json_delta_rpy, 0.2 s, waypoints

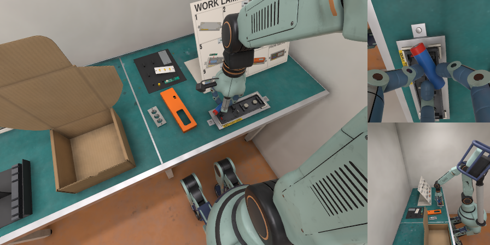R 289 -70 72, -7 -2 -100, 79 -61 -4, 17, tips 0 -16 145, 16 10 146, -14 6 144. Base. Head -25 63. Camera 63 184 547, 41 -19 -89, -42 -91 0

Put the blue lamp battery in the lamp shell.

{"arm": {"position": {"x": -18.4, "y": -20.7, "z": -3.9}, "rotation": {"roll": -2.1, "pitch": 4.9, "yaw": -14.1}, "grip": 0.01, "thumb": {"thumb_x": 0.0, "thumb_y": 2.5, "thumb_z": -1.0}, "index": {"index_x": -8.1, "index_y": -4.5, "index_z": -3.6}, "middle": {"middle_x": 4.4, "middle_y": -0.1, "middle_z": -1.5}}, "base": {"forward": 0.1, "left": 0.0, "turn_left": 0.0}}
